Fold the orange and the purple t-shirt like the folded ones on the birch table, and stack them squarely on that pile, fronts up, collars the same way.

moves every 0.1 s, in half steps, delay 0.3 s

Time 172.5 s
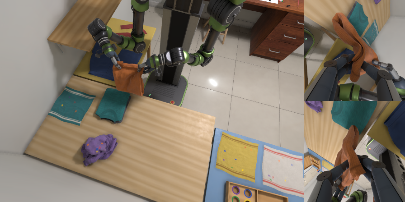C566 R450695400538588472475538589002t500486646i512505647m488504647e473715465 L484695392432574501429435472000t500514645i512496647m488497646e592715438

B508492497
B508492498
B508492498
B508492498
B508492497
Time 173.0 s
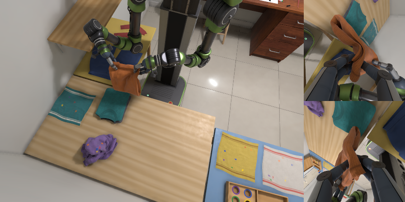C566 R444695399538588472476538589002t500486646i512505647m488504647e468715463 L478695390432574501429435473000t500514645i512496647m488497646e586715435

B507492498
B507493498
B507493498
B507493498
B506494498
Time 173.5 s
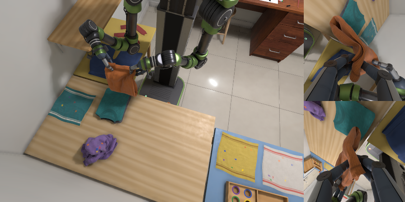C566 R438695397537588472476538589002t500486646i512505647m488504647e463715461 L472695388432574502429435473000t500514645i512496647m488497646e581715432

B505495498
B505495499
B504495499
B504496499
B503497499
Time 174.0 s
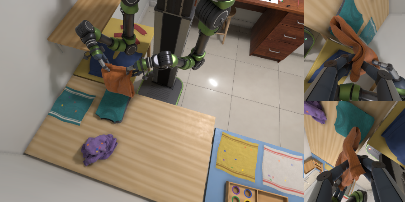C566 R434695396537588472477538589002t500486646i512505647m488504647e458715460 L468695387432574502428435474000t500514645i512496647m488497646e576715430

B503498499
B502498499
hold
hold
hold
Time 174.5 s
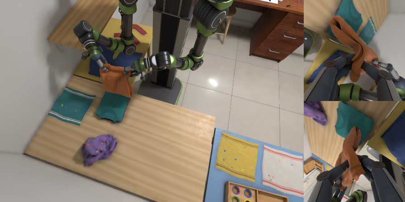C566 R431695395537588472477538590002t500486646i512505647m488504647e456715459 L465695386432574503428435474000t500514645i512496647m488497646e574715429

hold
hold
hold
hold
hold
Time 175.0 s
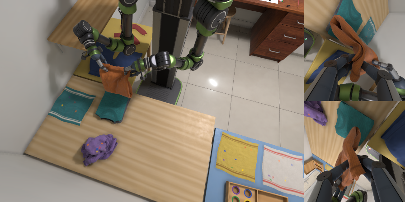C566 R431695395537588471477538590002t500486646i512505647m488504647e455715459 L465695386432574503428435474000t500514645i512496647m488497646e573715429

hold
hold
hold
hold
hold
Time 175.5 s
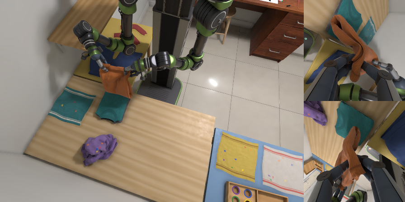C566 R431695395537588471477538590002t500486646i512505647m488504647e455715459 L465695386432574503428435474000t500514645i512496647m488497646e573715429

hold
hold
hold
hold
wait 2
R502498499503502501500 L500500500
